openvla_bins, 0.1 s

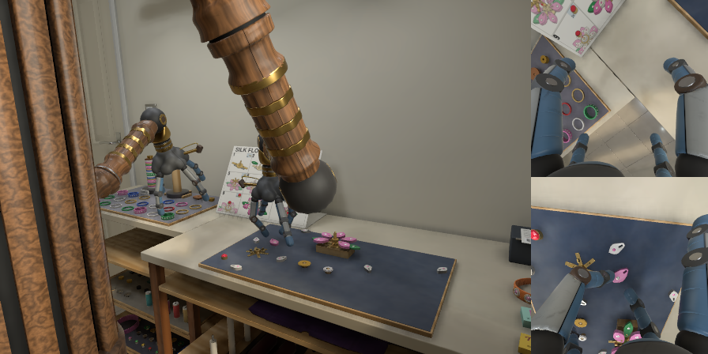R 27 168 1148, 4 98 22, 96 -10 28, 31, tips 0 -25 179, 144 0 160, 0 26 179, -144 0 159. L -298 58 1306, 22 85 48, 83 9 -55, 195, tips 0 110 179, 110 0 179, 0 -110 179, -110 0 179. Base. Camera 470, -4 -98 -21

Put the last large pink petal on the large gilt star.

129 134 129 128 128 128 44 128 126 128 128 128 128 128 130 128 128 128 128 128 128 128 128 128 128 255 128 128 128 128 128 128 128 128 128 128 128 128 128 128 128
